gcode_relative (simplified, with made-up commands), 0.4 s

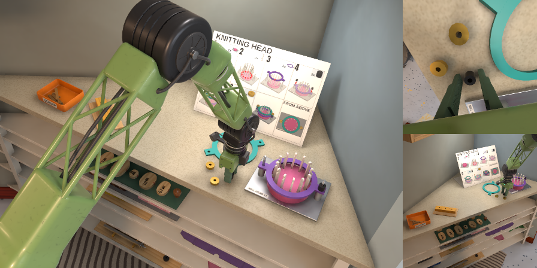R 866 -24 2, 0 0 -100, 97 23 0, 34. Camera 142 -465 1004, 56 44 -70, 66 -75 5

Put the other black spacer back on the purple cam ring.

G91 G1 X0.2 Y-0.1 Z-0.8 A0.2 B0.6 C0.0 S8.8
